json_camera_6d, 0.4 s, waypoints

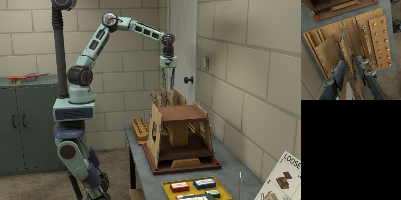R 108 -84 2002, 2 93 36, -99 8 -15, 30. Base. Camera 742, -2 -97 -25
{"arm": {"position": [0.108, -0.084, 2.002], "rotation": [0.168, 0.353, -0.921, -0.986, 0.076, -0.151], "gripper": 0.030}, "base": [0.000, 0.000, 0.000]}

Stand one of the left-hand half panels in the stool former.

{"arm": {"position": [0.032, -0.111, 2.147], "rotation": [0.186, 0.252, -0.950, -0.982, 0.059, -0.177], "gripper": 0.030}, "base": [0.000, 0.000, 0.000]}
